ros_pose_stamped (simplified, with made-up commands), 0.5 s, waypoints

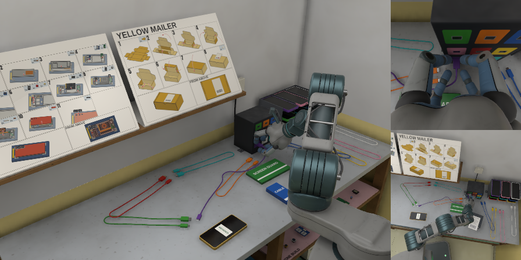R 542 -483 57, 70 -23 -67, -67 -52 -52, 35, tips 0 -26 157, 26 0 157, 0 28 158, -28 0 157. Base. Camera 37 814 854, 48 -74 -47, -85 -53 -1
pose: {position: {x: 0.5416, y: -0.4833, z: 0.0570}, orientation: {x: -0.778, y: 0.481, z: -0.393, w: 0.094}}
gripper: {position: 0.0346}
thumb: {thumb_x: 0.0000, thumb_y: -0.0257, thumb_z: 0.1574}
index: {index_x: 0.0259, index_y: 0.0000, index_z: 0.1572}
middle: {middle_x: 0.0000, middle_y: 0.0278, middle_z: 0.1578}
ring: {ring_x: -0.0277, ring_y: 0.0000, ring_z: 0.1574}
base: {forward: 0.0000, left: 0.0000, turn_left: 0.000}

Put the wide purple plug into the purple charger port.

pose: {position: {x: 0.5339, y: -0.4811, z: 0.0589}, orientation: {x: -0.777, y: 0.481, z: -0.395, w: 0.094}}
gripper: {position: 0.0328}
thumb: {thumb_x: 0.0000, thumb_y: -0.0255, thumb_z: 0.1575}
index: {index_x: 0.0252, index_y: 0.0000, index_z: 0.1573}
middle: {middle_x: 0.0000, middle_y: 0.0258, middle_z: 0.1574}
ring: {ring_x: -0.0258, ring_y: 0.0000, ring_z: 0.1578}
